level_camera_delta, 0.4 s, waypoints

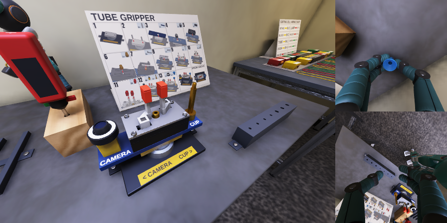R 329 -38 135, 0 100 -1, -31 -1 -95, 34, tips 0 -26 145, 12 25 147, -12 25 147. L -394 217 367, 0 100 0, -97 0 25, 8, tips 0 14 146, 12 -11 147, -12 -11 147. Base. Head 0 38. Camera 237, 0 61 79, 100 0 0

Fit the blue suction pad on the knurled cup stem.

R500500500500500500499t500501500i500500500m500499500 L500494500500500500492t500493497i500505497m500505497 B500500500 E500500
